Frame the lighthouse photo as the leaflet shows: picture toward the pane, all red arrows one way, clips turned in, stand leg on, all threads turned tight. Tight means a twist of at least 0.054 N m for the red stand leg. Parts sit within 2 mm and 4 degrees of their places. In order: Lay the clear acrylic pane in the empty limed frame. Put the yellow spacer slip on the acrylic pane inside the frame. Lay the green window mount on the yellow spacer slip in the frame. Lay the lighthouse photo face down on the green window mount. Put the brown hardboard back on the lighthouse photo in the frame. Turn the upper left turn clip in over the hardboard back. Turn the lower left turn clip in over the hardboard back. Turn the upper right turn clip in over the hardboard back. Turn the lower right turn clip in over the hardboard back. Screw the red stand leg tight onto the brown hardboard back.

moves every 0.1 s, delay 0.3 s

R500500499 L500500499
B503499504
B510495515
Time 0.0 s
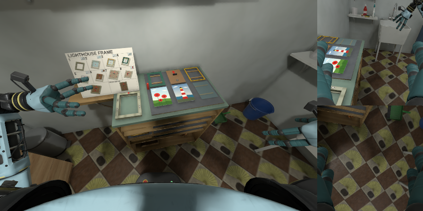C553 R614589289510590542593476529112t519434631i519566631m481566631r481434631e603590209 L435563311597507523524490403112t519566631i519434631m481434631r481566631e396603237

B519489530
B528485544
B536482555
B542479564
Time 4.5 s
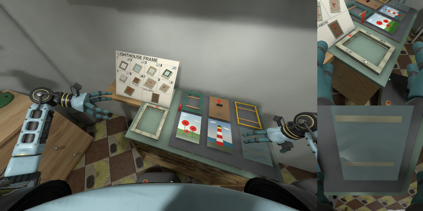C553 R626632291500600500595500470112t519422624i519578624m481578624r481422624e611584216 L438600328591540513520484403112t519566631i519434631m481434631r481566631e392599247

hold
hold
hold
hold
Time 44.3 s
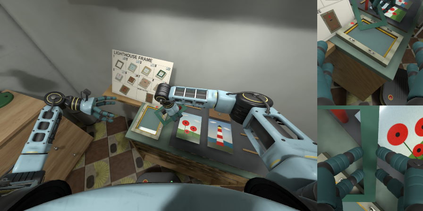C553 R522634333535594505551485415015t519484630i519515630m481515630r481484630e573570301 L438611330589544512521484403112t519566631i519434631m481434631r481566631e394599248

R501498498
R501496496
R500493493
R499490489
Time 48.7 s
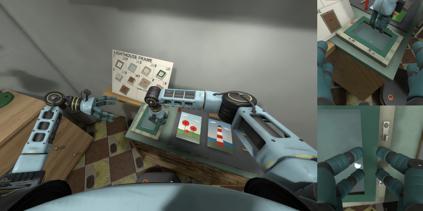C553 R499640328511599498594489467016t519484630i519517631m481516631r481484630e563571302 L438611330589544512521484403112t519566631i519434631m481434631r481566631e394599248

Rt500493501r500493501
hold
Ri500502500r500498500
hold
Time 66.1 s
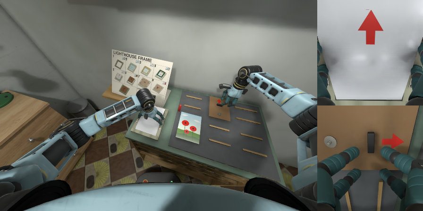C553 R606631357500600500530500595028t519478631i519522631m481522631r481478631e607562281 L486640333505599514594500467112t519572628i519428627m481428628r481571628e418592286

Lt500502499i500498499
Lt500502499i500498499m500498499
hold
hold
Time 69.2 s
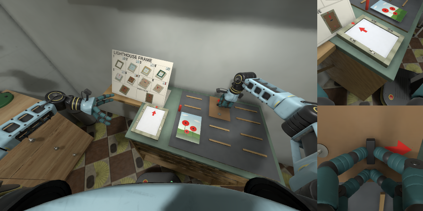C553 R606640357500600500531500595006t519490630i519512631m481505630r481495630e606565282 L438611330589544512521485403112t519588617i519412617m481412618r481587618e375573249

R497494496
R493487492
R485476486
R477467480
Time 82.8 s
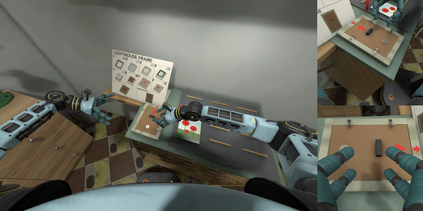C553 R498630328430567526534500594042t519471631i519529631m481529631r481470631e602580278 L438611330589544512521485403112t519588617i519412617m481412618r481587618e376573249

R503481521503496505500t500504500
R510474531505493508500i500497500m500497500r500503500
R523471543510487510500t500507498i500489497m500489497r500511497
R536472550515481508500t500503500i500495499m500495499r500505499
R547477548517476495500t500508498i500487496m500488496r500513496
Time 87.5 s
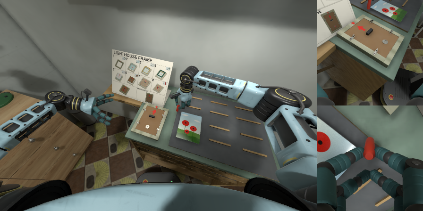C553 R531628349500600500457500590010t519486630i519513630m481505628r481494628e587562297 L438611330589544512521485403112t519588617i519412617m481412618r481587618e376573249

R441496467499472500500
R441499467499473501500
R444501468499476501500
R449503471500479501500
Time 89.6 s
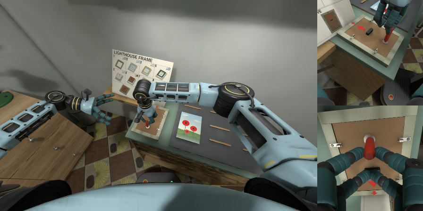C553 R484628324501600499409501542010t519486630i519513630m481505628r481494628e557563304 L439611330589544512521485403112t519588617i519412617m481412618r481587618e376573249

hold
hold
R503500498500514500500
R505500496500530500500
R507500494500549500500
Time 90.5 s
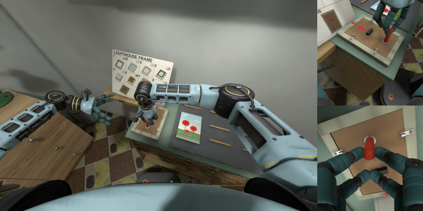C553 R485629323501600499425501566010t519486630i519512630m481505628r481494628e558565304 L438611330589544512521485403112t519588617i519412617m481412618r481587618e376573249

R500500488500573500500
R497500488500573500500e500515495
R496500489500572500500
R493500491500572500500
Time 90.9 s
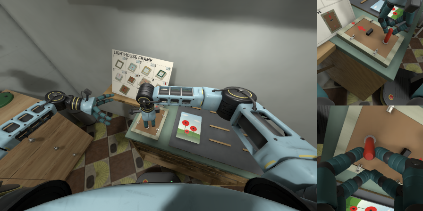C553 R486629320500600499500501600010t519486630i519512630m481505628r481494628e560567303 L438611330589544512521485403112t519588617i519412617m481412618r481587618e376573249

R492500493500572500500
R490500495500573500500
R490500497500573500500
R490500500500573500500
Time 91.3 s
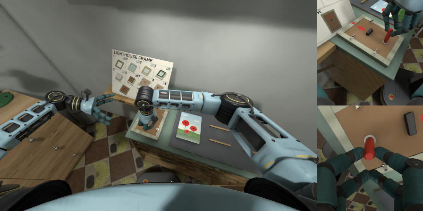C553 R485629316499600499577501564010t519486630i519512630m481505628r481494628e560572302 L438611330589544512521485403112t519588617i519412617m481412618r481587618e376573249

R490500502500572500500e486515493
R491500504500572500500
R492500506500572500500
R494500508501573500500
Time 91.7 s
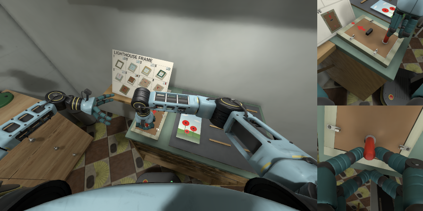C553 R481629315499600500598501482010t519486630i519513630m481505628r481494628e557576300 L438611330589544512521485403112t519588617i519412617m481412618r481587618e376573249

R496500509501573500500
R499500510501573500500
R502500510500572500500e490513491
R504500510500572500500e493510493
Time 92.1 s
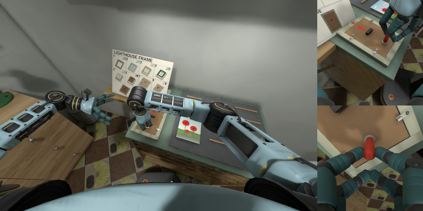C553 R478629317500600501549501413010t519486630i519513630m481505628r481494628e552581298 L439611330589544512521485403112t519588617i519412617m481412618r481587618e376573249

R506500509500572500500e496506496
R508500508501572500500e501500500
R510500506501571500500e503500500
R510500504501563500500
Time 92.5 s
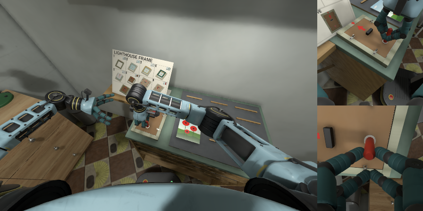C553 R478629321501600501464501407010t519486630i519513630m481505628r481494628e549585295 L439611330589544512521485403112t519588617i519412617m481412618r481587618e376573249

R509500502500551500500t500509497i500486494m500492496r500508496
R506500500500532500500t500503499i500495498m500497499r500503499
Rt500499500i500501500m500501500r500499500
Rt500497500i500503500m500503500r500497500
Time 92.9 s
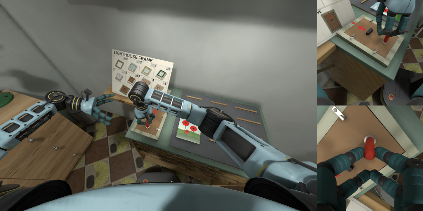C553 R480629324501600501407501464010t519486630i519513630m481505628r481494628e550586295 L439611330589544512521485403112t519588617i519412617m481412618r481587618e376573249

Rt500496500i500504500m500504500r500496500
hold
Ri500503500m500506501r500495501
Ri500503500m500508502r500493502
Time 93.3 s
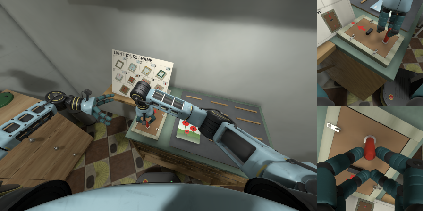C553 R481630324501600500400501492014t519484630i519515631m481507628r481492628e550587294 L439611330589544512521485403112t519588617i519412617m481412618r481587618e376573249

R501499499500498500500m500508502r500493502
R499499499500486501500t500499501m500506502r500494502
R496499498500470501500m500504501r500496501
R494500497500452501500m500503501r500497501
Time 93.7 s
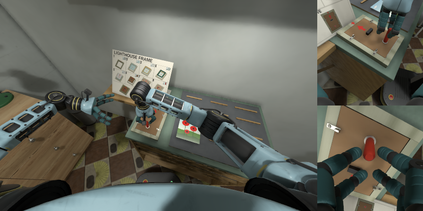C553 R481630324502600500400502492021t519481630i519518631m481513629r481487629e550587294 L439611330589544512521485403112t519588617i519412617m481412618r481587618e376573249

R492500494500438501500
R493499492500431501500
R494499490500428500500
R496499489500428500500
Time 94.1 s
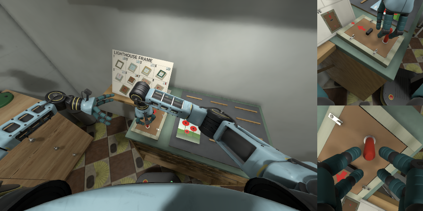C553 R480630324501600500407501462023t519480631i519520631m481519631r481482631e550585295 L439611330589544512521485403112t519588617i519412617m481412618r481587618e376573249

R498499488500427500500
R501499488499427500500
R503499488500428500500e506492505
R506499489500428500500
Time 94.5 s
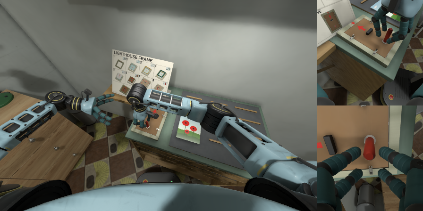C553 R477630321500600501467501406023t519480631i519520631m481520631r481481631e550580298 L439611330589544512521485403112t519588617i519412617m481412618r481587618e376573249

R508499490500428500500
R510499492500427500500
R511500494500427500500
R512500496499427500500
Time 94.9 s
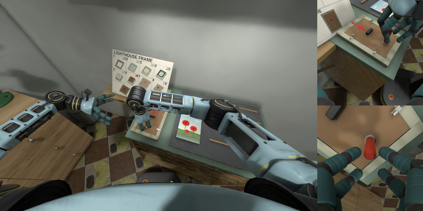C553 R478629317500600501551501414023t519480631i519520631m481520631r481481631e553577300 L439611330589544512521485403112t519588617i519412617m481412618r481587618e376573249

R512500498499428500500
R512499501500428500500
R512499503500428500500
R510499505500427500500
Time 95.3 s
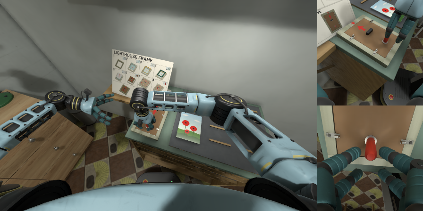C553 R481629315500600500599500485023t519480631i519520631m481520631r481481631e557572302 L439611330589544512521485403112t519588617i519412617m481412618r481587618e376573249

R509499507500427500500
R507499508500427500500
R505499510500428500500
R502500511500428500500
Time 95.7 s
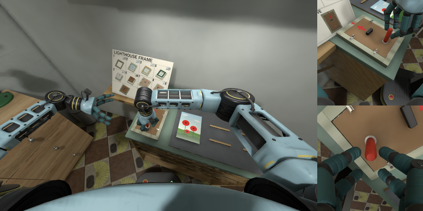C553 R485629316500600500575500566023t519480631i519520631m481520631r481481631e560568303 L439611330589544512521485403112t519588617i519412617m481412618r481587618e376573249

R500500511500427500500
R497499509500427500500
R495499508500429500500
R494499507500437500500
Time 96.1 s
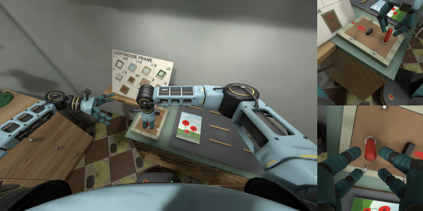C553 R486629320500600500497500600023t519480631i519520631m481520631r481481631e561564304 L439611330589544512521485403112t519588617i519412617m481412618r481587618e376573249

R495499505500449500500
R497499502500468500500
hold
R500500499500495501500
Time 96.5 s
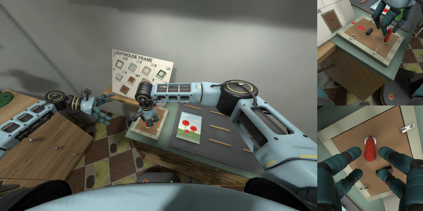C553 R485629323501600499423501564023t519480631i519520631m481520631r481481631e558561305 L439611330589544512521485403112t519588617i519412617m481412618r481587618e376573249

hold
hold
hold
R502498499501500500500
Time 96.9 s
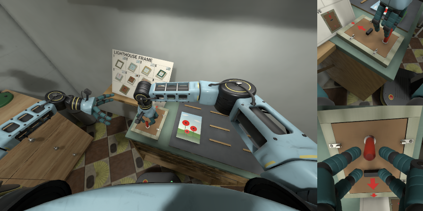C553 R484629324500600499408501540023t519480631i519520631m481520631r481481631e556561305 L439611330589544512521485403112t519588617i519412617m481412618r481587618e376573249

R503498499t500505500i500496500m500495500r500505500
R503498499501500499500
Rt500506500m500495500r500505500
Rt500505500i500496501m500495500r500505500
Ri500496500m500496500r500504500
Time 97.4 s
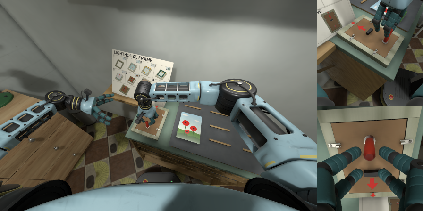C553 R484629324500600500408500539022t519481631i519519631m481519631r481481631e557561305 L439611330589544512521485403112t519588617i519412617m481412618r481587618e376573249

Rt500503499i500498499m500497499r500502499
Rt500507497i500491496m500491496r500508496
Rt500512495i500484493m500485493r500515493
R501499499500503501500t500512494i500481491m500484492r500516492
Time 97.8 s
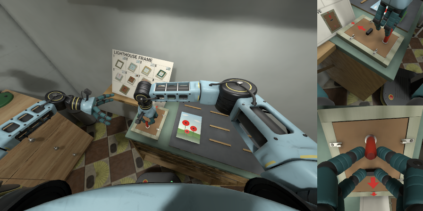C553 R484629324501600500408501539013t519487632i519516631m481513631r481487631e557560305 L439611330589544512521485403112t519588617i519412617m481412618r481587618e376573249

R503499498500515501500t500513494i500480491e502505499
R505499496500530500500
R507499494500548500500
R507499492500561500500t500512495
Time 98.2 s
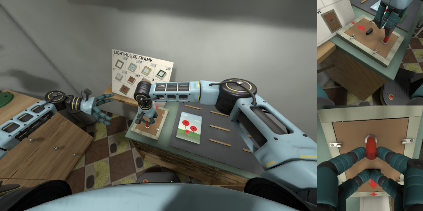C553 R484629324501600500408500540010t519488631i519515631m481506628r481494628e557560305 L439611330589544512521485403112t519588617i519412617m481412618r481587618e376573249

R506500490500569500500
R505500488500572500500
R503500488500573500500
R500499488500573500500
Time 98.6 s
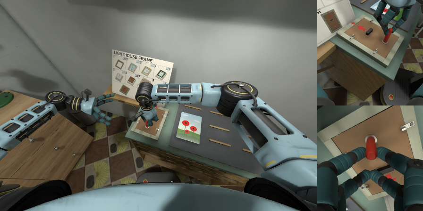C553 R486629322501600500438500579010t518489631i519515630m481506628r481494628e559563304 L439611330589544512521485403112t519588617i519412617m481412618r481587618e376573249

R497499489500573500500
R495499489500573500500e496513497
R493500491500573500500e494515496
R492500492500573500500
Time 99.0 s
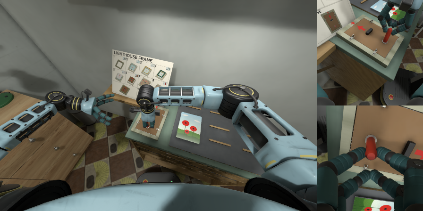C553 R486629319501600500520500598010t518488631i519515630m481506628r481494628e561565304 L439611330589544512521485403112t519588617i519412617m481412618r481587618e376573249

R491500495500573500500
R490500497500573500500
R490499500500572500500
R491499502500572500500
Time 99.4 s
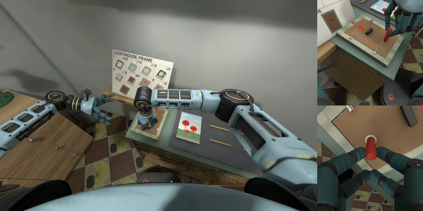C553 R484629316500600499588500547010t518488631i519515630m481506628r481494628e559570303 L439611330589544512521485403112t519588617i519412617m481412618r481587618e376573249

R492499504501573500500
R493500505501573500500
R494500507500573500500
R496500509500572500500e490512494
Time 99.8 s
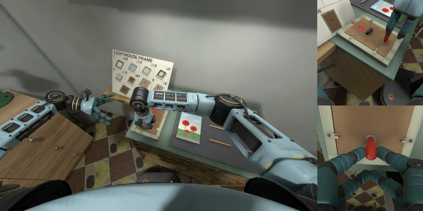C553 R480629316500600499593500462010t518488631i519515630m481506628r481494628e556573301 L439611330589544512521485403112t519588617i519412617m481412618r481587618e376573249

R499499510500572500500e492513493
R501499510501573500500e493513493
R503499510501573500500
R506500509501573500500
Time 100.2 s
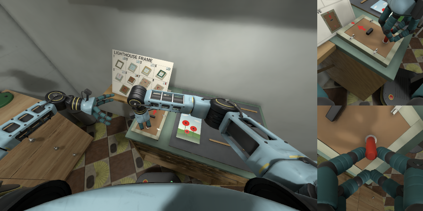C553 R478629319499600499530500405010t518488631i519515630m481506628r481494628e552577300 L439611330589544512521485403112t519588617i519412617m481412618r481587618e376573249

R508500507500572500500
R510499505500571500500
R510499503500563500500
R508499502500551500500t500509496i500485494m500491496r500509496
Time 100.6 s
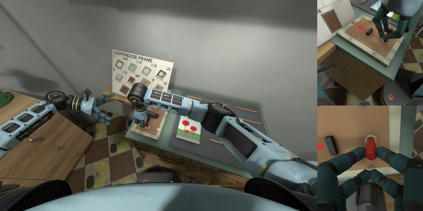C553 R478630322500600500445500416010t518488631i519515630m481506628r481494628e551581297 L439611330589544512521485403112t519588617i519412617m481412618r481587618e376573249

R506500500500532500500t500503499i500495498m500497499r500503499
Rt500499500i500501500m500501500r500499500
Rt500497500i500503500m500503500r500497500
R501499500t500495500i500505500m500505500r500495500
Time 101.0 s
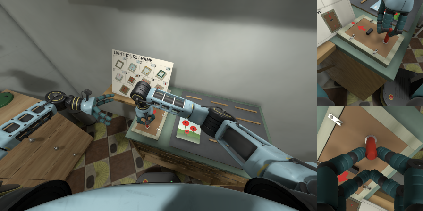C553 R481629324500600500402500478010t518488631i519515630m481506628r481494628e551585295 L439611330589544512521485403112t519588617i519412617m481412618r481587618e376573249

Rt500493500i500507500m500509501r500491501
R501499499t500495500i500504500m500510502r500491502
Ri500500501m500508502r500492502
R501500499500498500500i500498500m500505502
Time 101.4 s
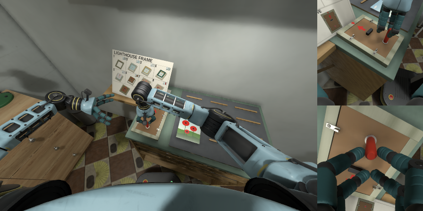C553 R482630324500600500400500491016t518485631i519518631m481509628r481491628e552586295 L439611330589544512521485403112t519588617i519412617m481412618r481587618e376573249

R499500499500486500500m500503501r500497501
R496499498500470500500r500498501
R493499496500452500500
R492499494500439500500m500501500
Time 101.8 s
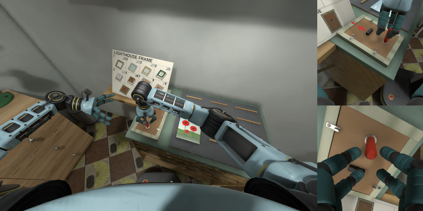C553 R482630324500600500400500491024t518480631i519521631m481518630r481482630e552586295 L439611330589544512521485403112t519588617i519412617m481412618r481587618e376573249

R493499492500431500500r500499500e496489506
R494499490500428500500
R496499489500427500500
R498499488500427500500
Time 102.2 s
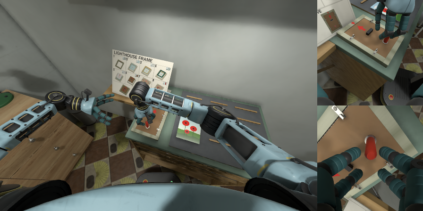C553 R479630324500600500416500445024t518480631i519520631m481519631r481481631e551583296 L439611330589544512521485403112t519588617i519412617m481412618r481587618e376573249

R501499488500428500500
R503499488500428500500
R506500488500428500500
R507500489499427500500
